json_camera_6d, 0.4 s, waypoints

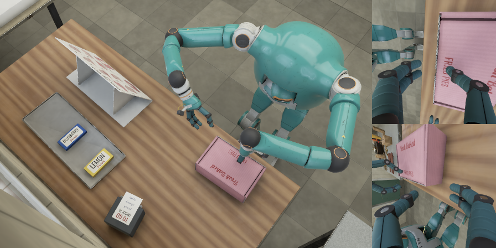R 78 1 1526, 49 78 39, -64 2 77, 62, tips 0 -40 145, 12 39 147, -12 39 146. L 252 115 1467, 12 28 95, -58 80 -16, 48, tips 0 33 146, 12 -33 146, -12 -32 147. Base. Camera 1479, -1 -45 -89
{"right": {"position": [0.078, 0.001, 1.526], "rotation": [-0.595, 0.623, -0.507, -0.637, 0.019, 0.771], "gripper": 0.062, "thumb": [0.000, -0.040, 0.145], "index": [0.012, 0.039, 0.147], "middle": [-0.012, 0.039, 0.146]}, "left": {"position": [0.252, 0.115, 1.467], "rotation": [0.804, 0.536, -0.256, -0.583, 0.796, -0.164], "gripper": 0.048, "thumb": [0.000, 0.033, 0.146], "index": [0.012, -0.033, 0.146], "middle": [-0.012, -0.032, 0.147]}, "base": [0.000, 0.000, 0.000]}

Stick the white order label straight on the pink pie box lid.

{"right": {"position": [0.043, 0.006, 1.466], "rotation": [-0.601, 0.534, -0.594, -0.738, -0.085, 0.670], "gripper": 0.037, "thumb": [0.000, -0.024, 0.144], "index": [0.012, 0.025, 0.146], "middle": [-0.012, 0.025, 0.146]}, "left": {"position": [0.245, 0.112, 1.412], "rotation": [0.662, 0.703, -0.260, -0.749, 0.639, -0.176], "gripper": 0.046, "thumb": [0.000, 0.032, 0.145], "index": [0.012, -0.031, 0.146], "middle": [-0.012, -0.031, 0.147]}, "base": [0.000, 0.000, 0.000]}
